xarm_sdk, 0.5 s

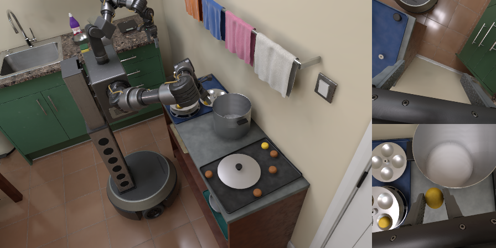R 498 -289 222, 42 7 -90, 18 -98 1, 34. L 412 371 308, 0 0 -100, -16 99 0, 110. Base. Camera 46 -1363 1184, 20 69 -69, 91 -39 -12
right.set_servo_cartesian([497.8, -289.3, 221.7, 179.5, -25.4, 10.5])
right.set_gripper_position(265)
left.set_servo_cartesian([412.3, 371.3, 308.0, -179.9, -0.2, -170.6])
left.set_gripper_position(850)
base.move(0.0, 0.0, 0.0)

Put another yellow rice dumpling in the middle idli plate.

right.set_servo_cartesian([478.1, -148.3, 165.1, 180.0, -24.8, 12.4])
right.set_gripper_position(256)
left.set_servo_cartesian([412.3, 371.8, 307.8, -179.8, -0.2, -170.6])
